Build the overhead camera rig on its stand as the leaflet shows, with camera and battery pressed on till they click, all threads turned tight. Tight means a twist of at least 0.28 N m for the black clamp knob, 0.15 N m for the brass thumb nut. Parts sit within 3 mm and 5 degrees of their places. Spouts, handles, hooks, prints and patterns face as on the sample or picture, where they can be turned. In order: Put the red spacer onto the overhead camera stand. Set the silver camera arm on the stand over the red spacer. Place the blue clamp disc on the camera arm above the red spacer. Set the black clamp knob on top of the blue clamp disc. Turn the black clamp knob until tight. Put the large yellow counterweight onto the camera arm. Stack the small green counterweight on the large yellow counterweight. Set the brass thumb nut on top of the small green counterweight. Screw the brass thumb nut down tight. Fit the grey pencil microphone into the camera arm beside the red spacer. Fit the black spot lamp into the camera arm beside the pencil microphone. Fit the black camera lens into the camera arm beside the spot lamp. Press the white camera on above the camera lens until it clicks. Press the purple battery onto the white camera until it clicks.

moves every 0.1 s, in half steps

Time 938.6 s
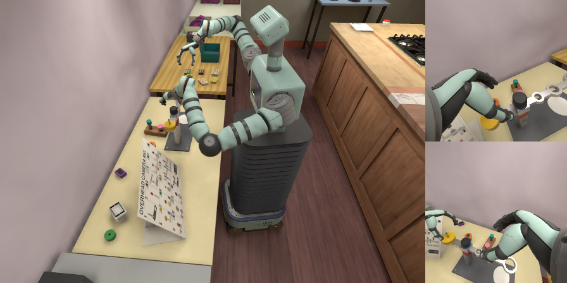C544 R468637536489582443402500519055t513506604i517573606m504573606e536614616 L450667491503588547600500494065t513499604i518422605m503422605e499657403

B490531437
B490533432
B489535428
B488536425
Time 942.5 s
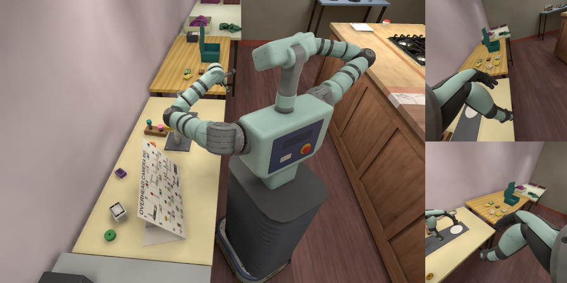C544 R565637527444582487477500597055t513506604i517573606m504573606e667614493 L517667524544588516535500406065t513499604i518422605m503422605e457657446

L485488480498494500500
L470478460498488500500
L456470439496482499500
L444462425492476499500
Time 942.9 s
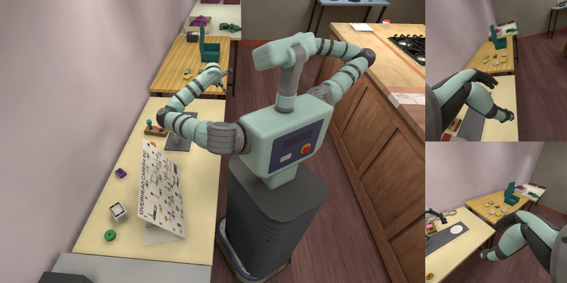C544 R565637527444582487477500597055t513506604i517573606m504573606e667614493 L510662515543588519545497411065t513499604i518422605m503422605e451653441

L437458418492474501500
L437456418492472501500
L437456418490472501500
L437458418490472501500
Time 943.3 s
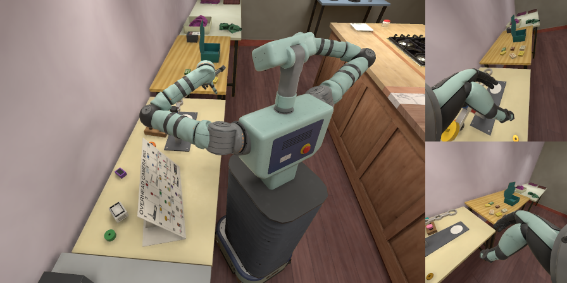C544 R565637527444582487477500597055t513506604i517573606m504573606e667614493 L496653497538590523563493422065t513499604i518422605m503422605e440640427

L437458418490474499500e467440422
L434458416490474499500e472442411
L434464414490472501500e480444406
L434468414490472501500e489446399
